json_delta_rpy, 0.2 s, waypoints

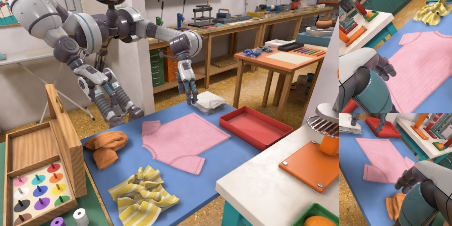R 531 -436 163, 0 0 -100, 98 22 0, 97, tips 22 0 153, 30 117 154, 6 117 154. L 780 -135 124, 0 1 -100, -83 55 0, 99, tips 22 1 153, 30 -117 154, 6 -118 154. Base. Camera 1292 -913 585, -53 67 -51, 80 60 -5

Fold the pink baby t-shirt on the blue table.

{"right": {"position": {"x": 15.1, "y": 17.2, "z": -7.0}, "rotation": {"roll": 0.0, "pitch": 0.0, "yaw": 3.0}, "grip": 0.74, "thumb": {"thumb_x": 0.0, "thumb_y": 7.0, "thumb_z": 1.0}, "index": {"index_x": 0.0, "index_y": -5.0, "index_z": 1.0}, "middle": {"middle_x": 0.0, "middle_y": -3.7, "middle_z": 0.0}}, "left": {"position": {"x": 1.2, "y": 3.7, "z": -4.0}, "rotation": {"roll": -0.5, "pitch": 0.1, "yaw": -8.0}, "grip": 0.74, "thumb": {"thumb_x": 0.0, "thumb_y": -1.0, "thumb_z": 0.0}, "index": {"index_x": 0.0, "index_y": 3.0, "index_z": 0.0}, "middle": {"middle_x": 0.0, "middle_y": 2.0, "middle_z": 0.0}}}
